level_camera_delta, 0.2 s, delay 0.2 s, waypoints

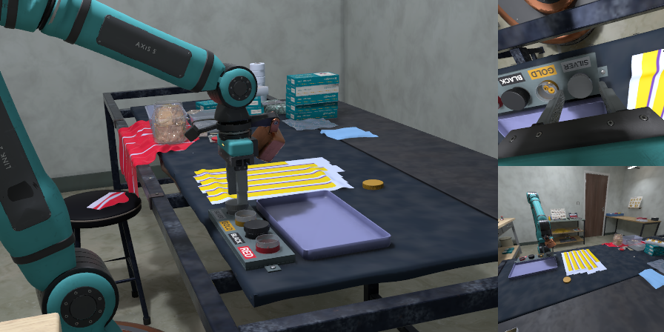R -44 408 1255, 0 100 0, -28 0 96, 63. Camera 464, -1 27 96, 100 5 0

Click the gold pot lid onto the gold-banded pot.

R580470540501500500500
